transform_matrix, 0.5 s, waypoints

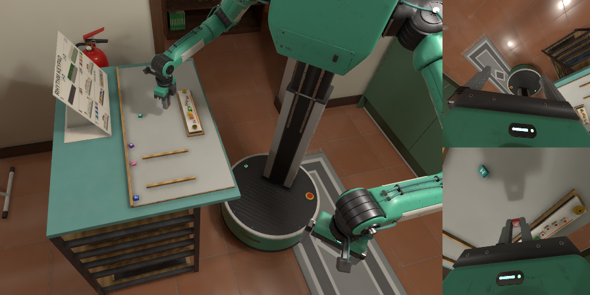R 231 -535 82, 0 0 -100, -99 -13 0, 18. L 629 246 303, 0 1 -100, 0 -100 -1, 110. Base. Camera 1039 115 1063, -57 -26 -78, -48 87 6
right matrix: 0.132 -0.991 0.002 0.231 -0.991 -0.132 0.004 -0.535 -0.003 -0.002 -1.000 0.082; gripper: 0.018
left matrix: 1.000 -0.002 -0.002 0.629 -0.002 -1.000 0.005 0.246 -0.002 -0.005 -1.000 0.303; gripper: 0.110
base: 0.000 0.000 0.000

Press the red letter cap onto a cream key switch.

right matrix: -0.500 -0.866 0.001 0.219 -0.866 0.500 0.005 -0.438 -0.005 0.001 -1.000 0.082; gripper: 0.015
left matrix: 1.000 -0.002 -0.003 0.629 -0.002 -1.000 0.004 0.246 -0.003 -0.004 -1.000 0.303
